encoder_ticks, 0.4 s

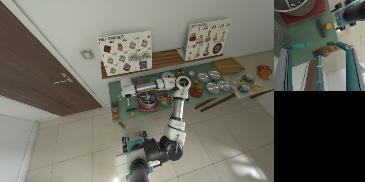R joints 116 33 -98 121 107 -78 -40, 488 -8 187, -1 11 -99, -59 80 9, 63, tips 0 -37 200, 33 19 199, -33 19 199. Torso joints 286. Base. Camera 120 -23 1014, 48 -12 -87, -25 -97 0
3364,2421,929,3428,3266,1164,1595,63,0,-37,200,33,19,199,-33,19,199,286,0,0,2048

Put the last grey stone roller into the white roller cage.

3258,2347,937,3411,3140,1312,1441,62,0,-37,200,33,18,199,-33,19,199,285,0,0,2048
